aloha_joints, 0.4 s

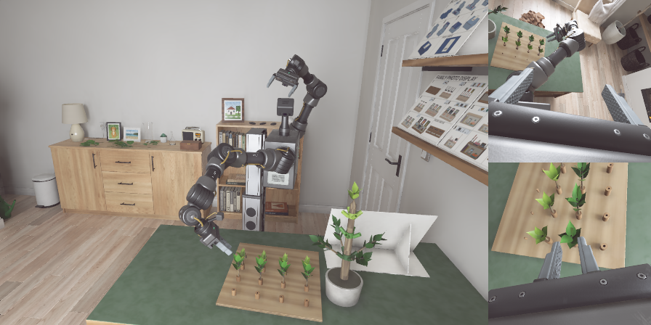R joints 66 135 -121 62 -31 78 -156, -76 -757 956, 64 22 -73, 34 -94 1, 26. L joints 154 -6 -38 77 -59 44 159, 30 -175 1533, -32 -74 -59, -93 13 35, 110. Torso joints 693. Base. Camera 211 -1751 1627, -21 93 -29, 97 23 1
[2.684, -0.112, -0.663, 1.345, -1.025, 0.760, 2.766, 1.00, 1.147, 2.350, -2.107, 1.084, -0.537, 1.363, -2.721, 0.24, 0.693, 0.000, 0.000, 0.000]

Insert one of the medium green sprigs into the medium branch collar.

[2.681, -0.110, -0.661, 1.351, -1.026, 0.758, 2.769, 1.00, 1.410, 2.313, -2.321, 0.964, -0.479, 1.338, -2.703, 0.24, 0.693, 0.000, 0.000, 0.000]
